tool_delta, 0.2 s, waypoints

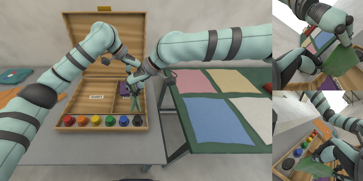R -4 298 265, 0 100 0, -100 0 3, 0, tips 11 32 105, 19 42 106, 3 43 106. L -9 298 366, 0 100 0, -100 0 -7, 2, tips 11 -28 105, 17 -42 105, 4 -43 105. Base. Head 0 35. Camera 507, 0 72 69, 100 0 0

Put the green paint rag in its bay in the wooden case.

R486494502500500501500t503516494i498492496m501494497 L487491502500500501498t502486495i500508497m500503498 B500500500 E501500
